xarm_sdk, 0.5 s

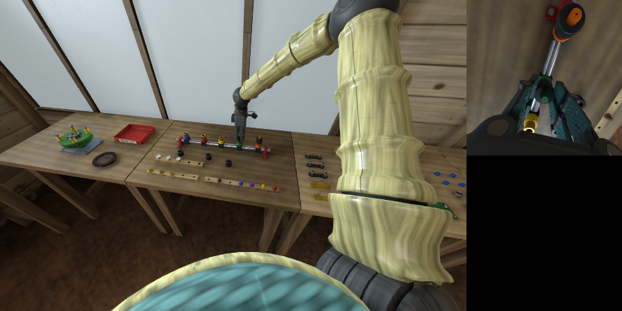R 803 -351 113, 0 1 -100, -86 52 0, 30. Head -22 43. Camera 127 -32 666, 67 -28 -69, -38 -93 0
arm.set_servo_cartesian([803.3, -350.9, 113.1, 179.8, 0.5, -121.2])
arm.set_gripper_position(229)
head.move(-22.3, 43.3)

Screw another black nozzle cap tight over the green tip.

arm.set_servo_cartesian([803.2, -351.0, 116.4, 179.8, 0.5, -122.2])
arm.set_gripper_position(337)
